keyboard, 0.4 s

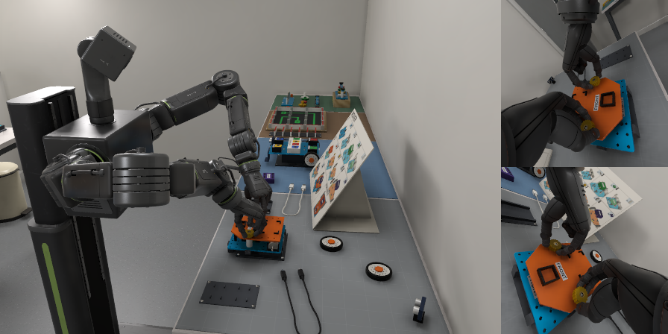R -11 573 940, 0 100 1, 96 0 30, 16, tips 6 25 103, 21 54 105, 5 54 104, -9 36 47, -18 35 42. L 5 573 1043, 0 100 0, -47 0 88, 15, tips 21 -27 103, 20 -55 105, 3 -54 105, -8 -36 47, -18 -35 43. Base. Camera 645, -1 38 92, 100 1 0

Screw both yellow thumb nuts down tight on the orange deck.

R> z5 thumb -11 -19 6 index 3 12 3 middle 0 10 3 ring 1 -1 1 little 0 -1 1 L> s1 z5 thumb 7 19 6 index 1 -12 3 middle -1 -11 4
